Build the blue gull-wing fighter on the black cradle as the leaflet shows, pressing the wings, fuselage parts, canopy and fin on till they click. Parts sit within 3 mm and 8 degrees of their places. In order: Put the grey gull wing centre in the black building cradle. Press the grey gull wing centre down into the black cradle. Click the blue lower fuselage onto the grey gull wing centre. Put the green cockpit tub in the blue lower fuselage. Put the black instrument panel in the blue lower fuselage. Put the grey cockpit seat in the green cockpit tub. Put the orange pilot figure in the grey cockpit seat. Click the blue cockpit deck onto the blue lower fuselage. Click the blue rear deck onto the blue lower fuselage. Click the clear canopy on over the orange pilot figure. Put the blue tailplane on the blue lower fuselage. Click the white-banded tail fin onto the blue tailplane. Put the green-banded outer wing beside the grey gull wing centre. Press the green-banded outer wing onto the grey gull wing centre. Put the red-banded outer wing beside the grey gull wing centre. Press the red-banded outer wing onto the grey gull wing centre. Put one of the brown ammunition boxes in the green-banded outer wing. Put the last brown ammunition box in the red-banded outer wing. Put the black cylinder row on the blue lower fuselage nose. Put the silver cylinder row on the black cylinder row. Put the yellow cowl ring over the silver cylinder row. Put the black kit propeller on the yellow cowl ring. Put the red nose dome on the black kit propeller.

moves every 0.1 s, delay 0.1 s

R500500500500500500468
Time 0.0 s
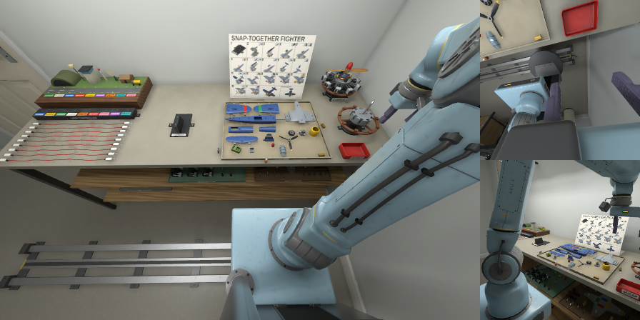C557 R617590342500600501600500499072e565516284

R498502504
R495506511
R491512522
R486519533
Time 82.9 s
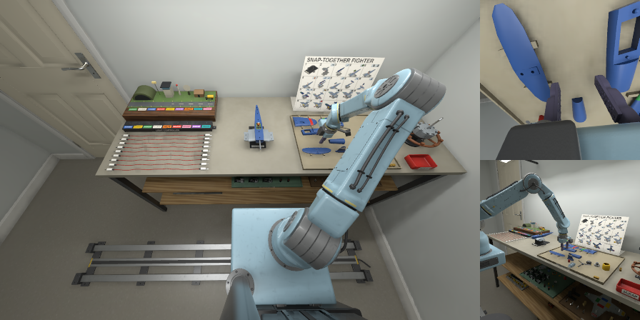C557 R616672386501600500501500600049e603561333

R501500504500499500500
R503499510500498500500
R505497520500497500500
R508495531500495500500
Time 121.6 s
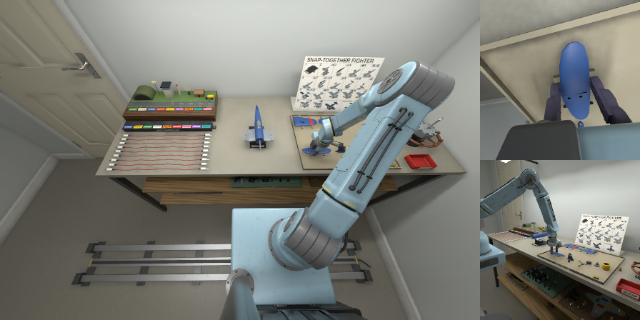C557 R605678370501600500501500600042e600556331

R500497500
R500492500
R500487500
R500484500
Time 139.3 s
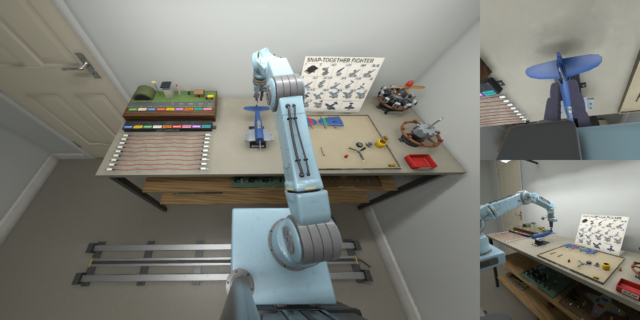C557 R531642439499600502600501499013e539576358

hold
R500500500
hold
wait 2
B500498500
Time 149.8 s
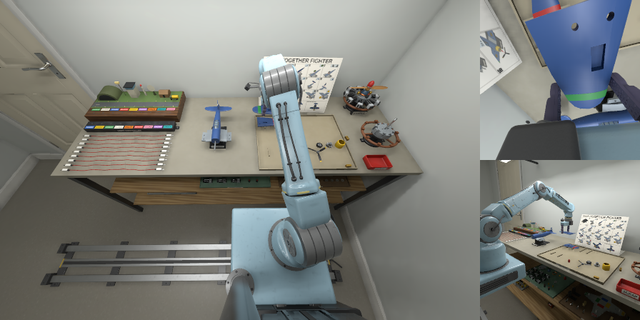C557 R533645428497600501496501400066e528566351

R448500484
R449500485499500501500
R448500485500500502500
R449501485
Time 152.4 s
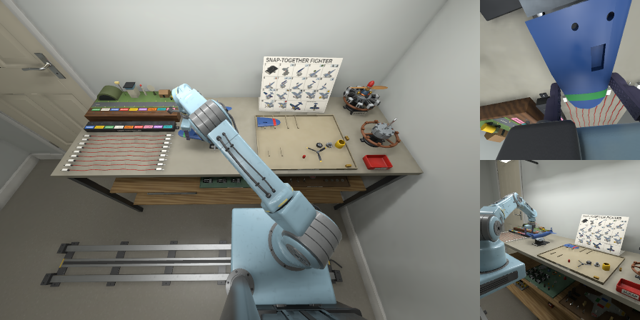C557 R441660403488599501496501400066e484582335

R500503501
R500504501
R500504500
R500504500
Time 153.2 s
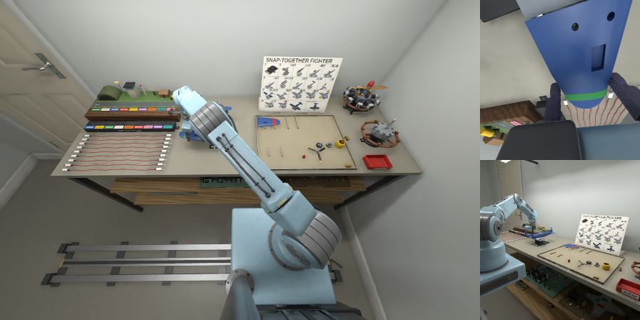C557 R441663403488599501496500400066e484585336

hold
hold
R500501501
R500501501500500500510
hold
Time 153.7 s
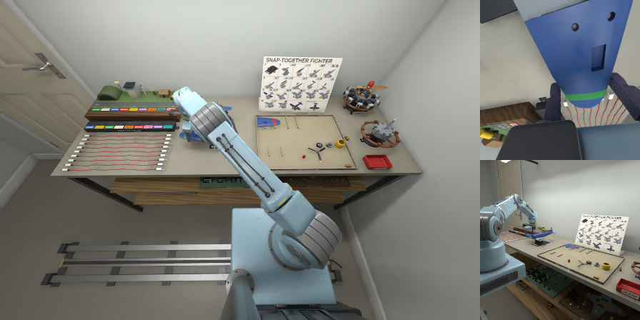C557 R441663403489599501496500400066e484585336

R500500501
hold
hold
hold
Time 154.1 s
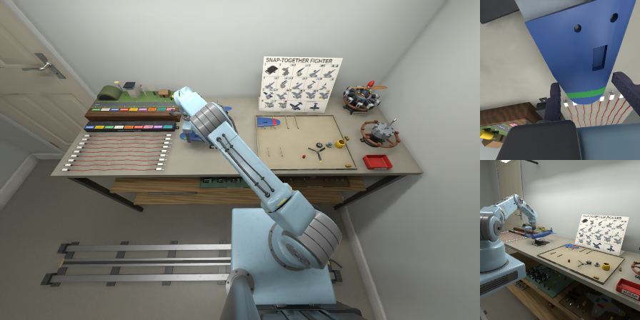C557 R441664404489599501496500400072e484585336

R500493500
R502485500
R506478497
R512477493499500500500
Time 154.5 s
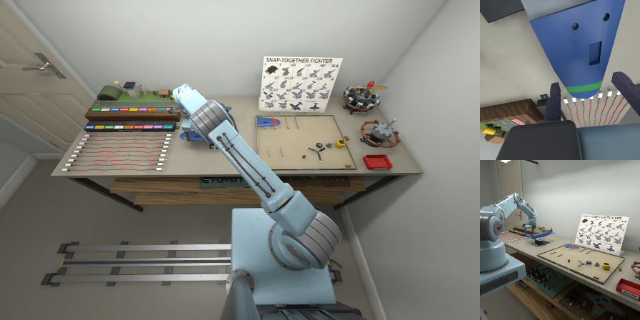C557 R443657403488599501496500400072e485581335

R523488485498500499500
R532504477498501499500
R532511475498501499500
R527512479
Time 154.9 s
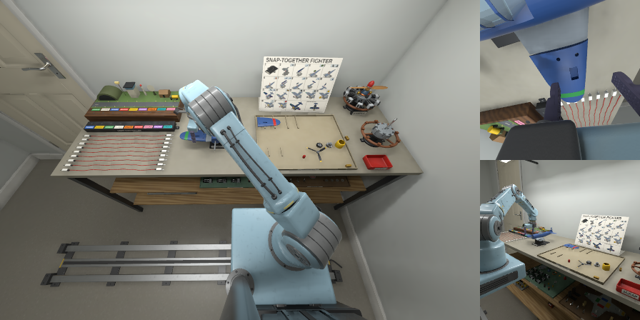C557 R454657395489599498495498400072e489567331

R517512488499500499500
R507512495
R501510499
R500508500
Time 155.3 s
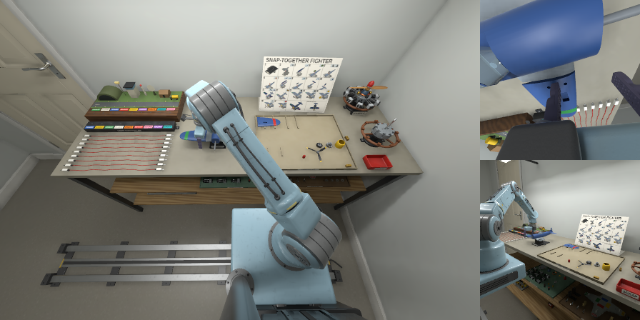C557 R458662391490599498495497400072e489566330

R499510500
R499513500
R499516500
R499519500
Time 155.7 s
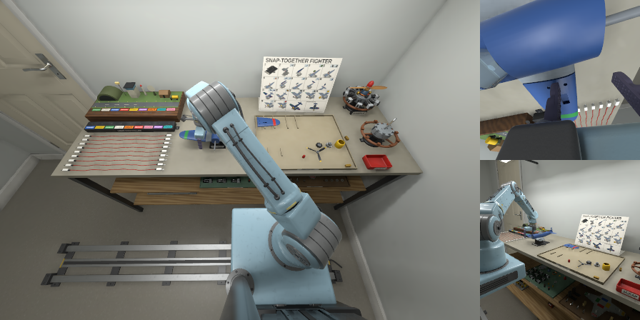C557 R458662392489599498495498400072e489566331

R499520500
hold
hold
R499512500
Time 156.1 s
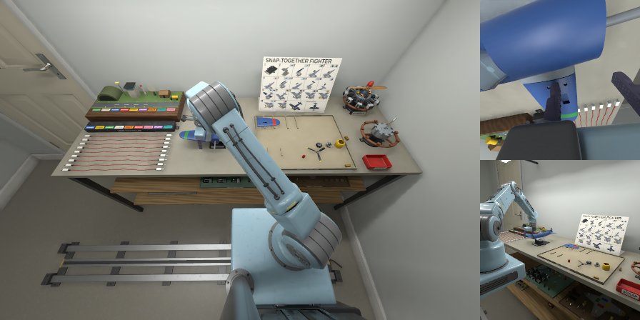C557 R458662392490599499495498400072e489566331

R499503500
R499490500499499500500
R499477500500497500500
R502471501501491500500
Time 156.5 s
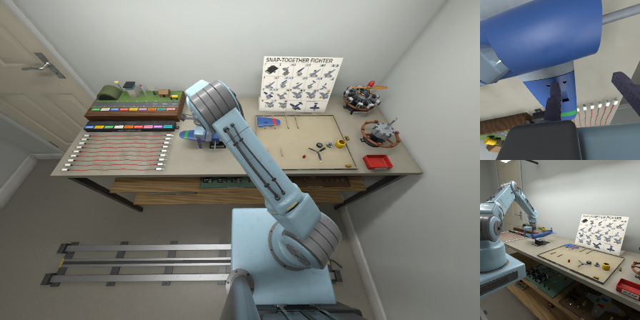C557 R458657391490599497497497400072e490563329

R505476502502484500500
R510482505502481500500
R515486506502481500500
R519492507502481500500
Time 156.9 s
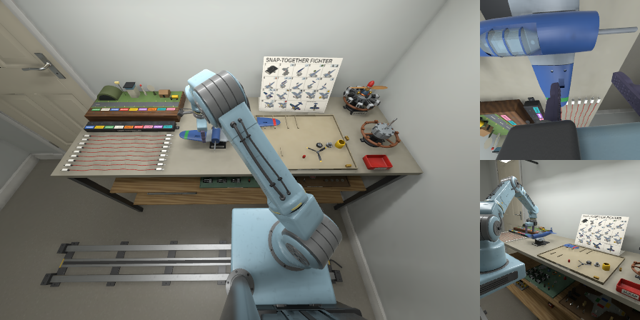C557 R463649393491600498523500403072e496558329

R520496507501481500500
R521498507501481500500
R522499507502481500500
R522499507502481500500
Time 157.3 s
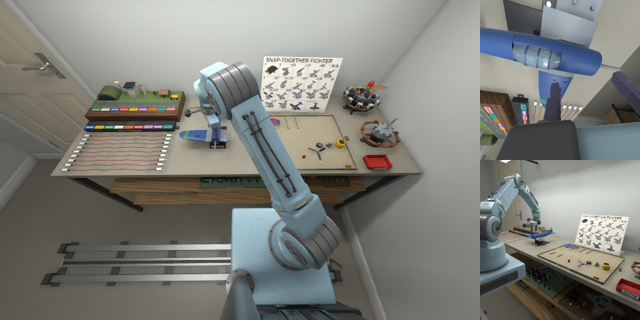C557 R473648396492600498553503415072e503555332

R521499508502481500500
R521499508502481500500
R521499507501481500500
R521499507501481500500
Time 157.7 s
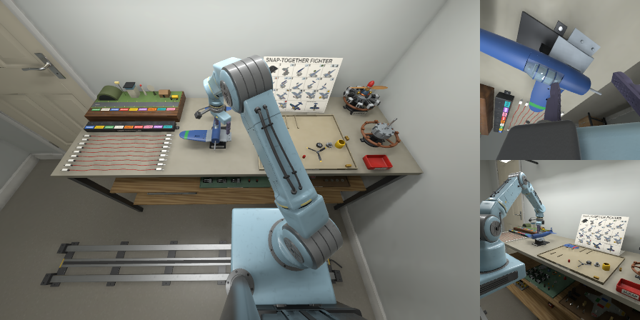C557 R482647399493600498575504434072e510554335

R522499508502481500500
R522499508502481500500
R521499507501481500500
R521499507501481499500
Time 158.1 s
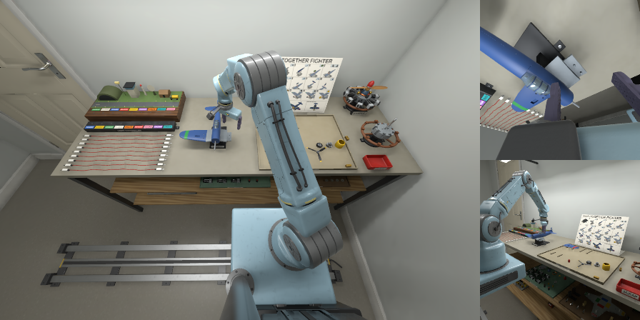C557 R491647401493600498589505456072e518552338

R521499507502481499500
R522501507501482500500
R522502508501481500500
R522502508501481500500
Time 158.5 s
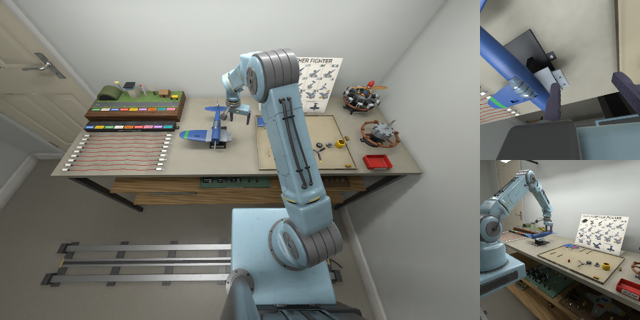C557 R500647404495600498598505483072e525552341

R520502507501481500500
R521504507501481500500
R521505507501481500500
R521506507501481500500
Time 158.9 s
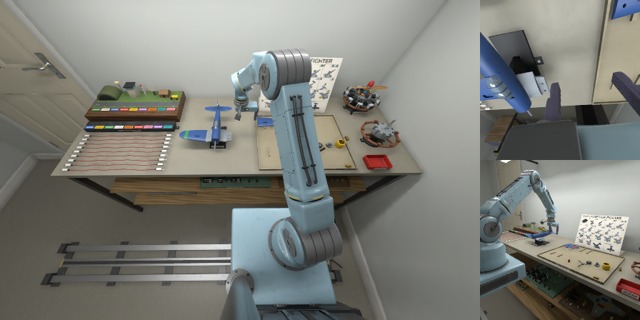C557 R509648407495600498599505512072e532553343

R521507507502481500500
R520508507502481500500
R520508507501481499500
R519509507501481499500
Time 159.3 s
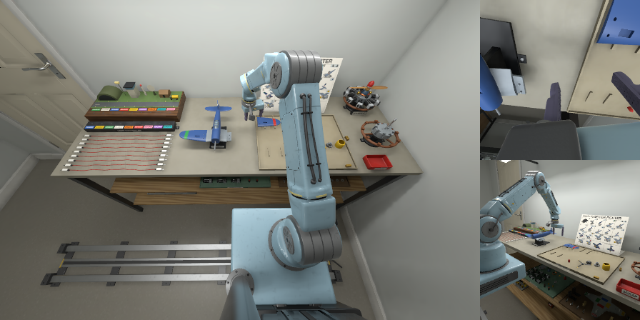C557 R518652410497600499591503541072e539555346

R520509506501481500500
R520509506501481500500
R519509507501481500500
R519509507501481499500
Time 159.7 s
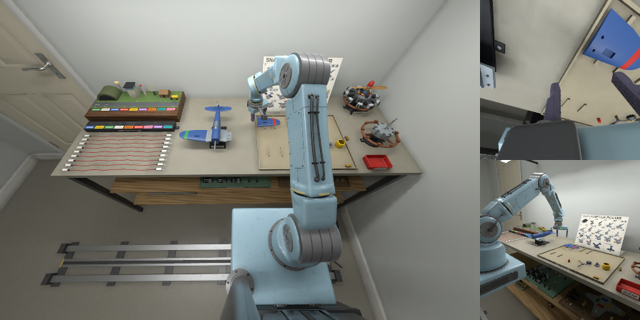C557 R527656413497600499575502566072e546558349

R520509507501481499500
R520510507500481500500
R520510507500482500500
R520510506501481500500
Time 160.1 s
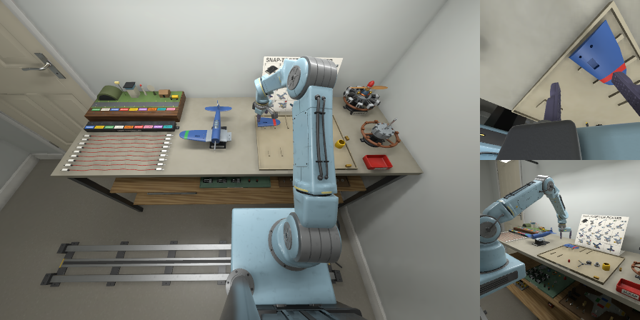C557 R537661416499600499551501586072e553563352

R519509506501481499500
R519509507501481499500
R520510507500481500500
R520510507500481500500
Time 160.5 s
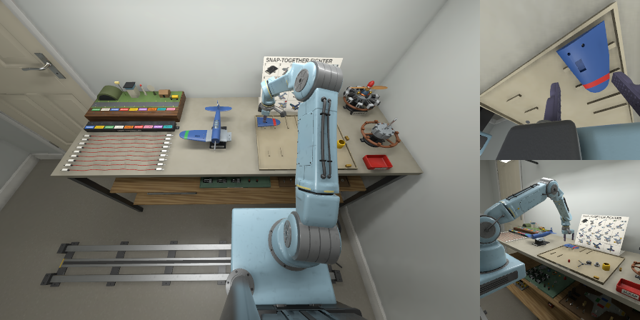C557 R544664418500600500527501596072e560567354

R519510506501481499500
R518510506501482499500
R516510506500485500500
R513512504500490500500
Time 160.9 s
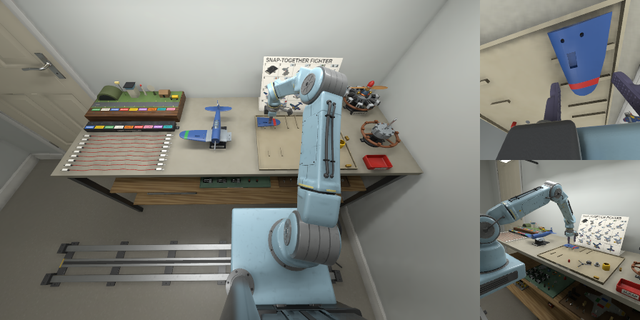C557 R552668421501600500500500600072e565572355

R510512503500495500500
R506508502
R503504501
hold
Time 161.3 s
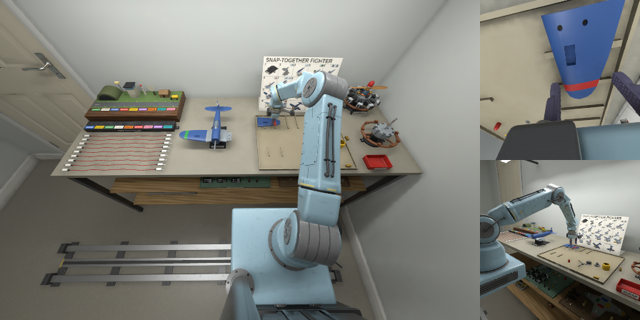C557 R555672422501600500496500600072e567575357

R500500500
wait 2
R500504500
R500509500
R500512500
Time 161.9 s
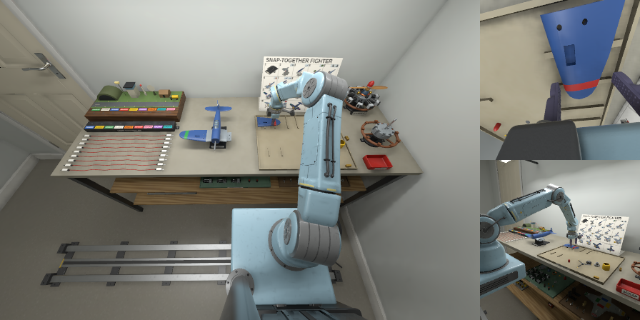C557 R555674422501600500496500600072e567576357

R500511500501500500500
R500508500
R500506500
hold
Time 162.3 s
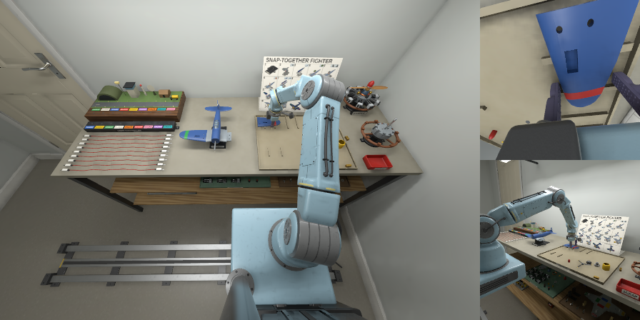C557 R555677422501600501496499600072e567578358

hold
R500500500500500500460
R500500500500500500460
R500500500500500500460
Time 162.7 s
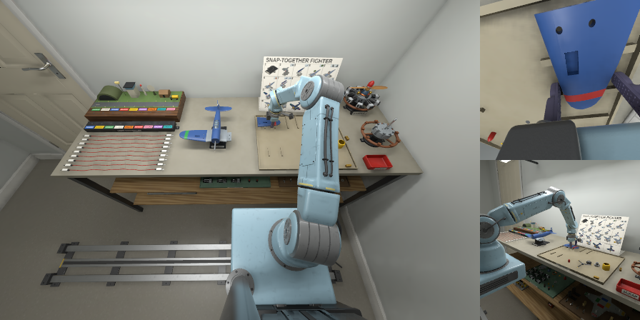C557 R555678422501600501496499600068e567578358

R500500500500500500490
R500500500500500500490
R500500500500500500490
hold
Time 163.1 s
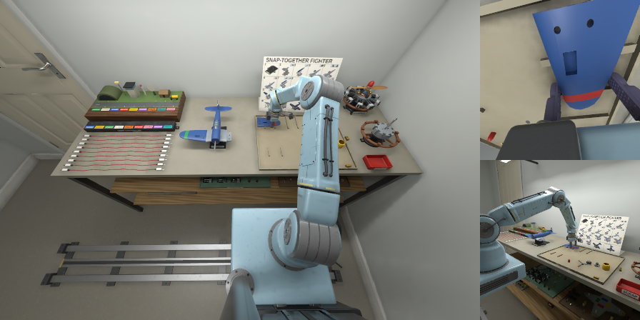C557 R555678422501600501496499600066e567578358

R500496500
R500492500
R500487500
R500484500
